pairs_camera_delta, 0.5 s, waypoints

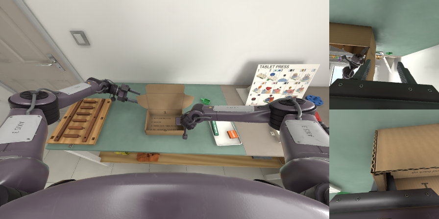R 123 80 765, 1 9 100, -100 0 1, 9. L -181 -81 743, 88 27 39, -1 -81 58, 66. Base. Head 0 54. Camera 694, 0 -58 -81

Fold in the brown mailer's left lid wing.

R: position x=-2 y=+4 z=+7 rotation rx=+0.3 ry=-0.4 rz=+0.1 grip=-9 | L: position x=+23 y=+27 z=-18 rotation rx=+0.4 ry=+1.0 rz=+0.5 | base forward=+0 left=+0 turn_left=+0.0
